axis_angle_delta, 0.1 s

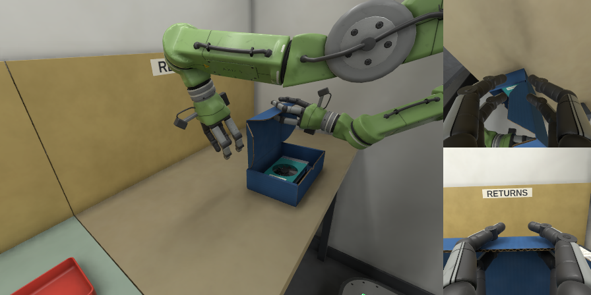R 510 -19 1032, 98 0 18, 0 -100 0, 37, tips 18 -27 146, 18 26 146, -18 26 146, -18 -26 147. L 530 233 979, -14 -31 -94, 91 -41 0, 34, tips 19 25 147, 18 -25 146, -18 -26 146, -18 25 147. Base. Camera 212 627 1207, 59 -69 -41, -78 -63 -7

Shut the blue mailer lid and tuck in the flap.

right position: 0.3 0.2 -0.7; rotation: 0.00 -1.00 0.03 14.4; gripper: 1.9; thumb: 0.0 0.9 -0.2; index: 0.0 -1.4 -0.4; middle: 0.0 -1.4 -0.4; ring: 0.0 1.5 -0.4
left position: 0.0 0.0 0.0; rotation: -0.58 0.81 -0.01 0.1; gripper: 3.4; thumb: 0.0 0.0 0.0; index: 0.0 0.0 0.0; middle: 0.0 0.0 0.0; ring: 0.0 0.0 0.0
base: 0.0 0.0 0.0
